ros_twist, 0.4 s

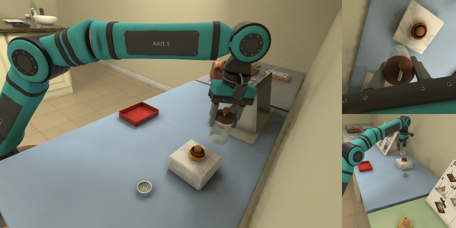R 695 624 146, 0 -1 -100, -58 -81 1, 55. Camera 942 210 423, -65 56 -51, 60 79 10

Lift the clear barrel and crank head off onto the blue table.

twist: {linear: {x: 0.000, y: 0.047, z: -0.149}, angular: {x: 0.00, y: 0.00, z: 0.00}}
gripper: {position: 0.045}
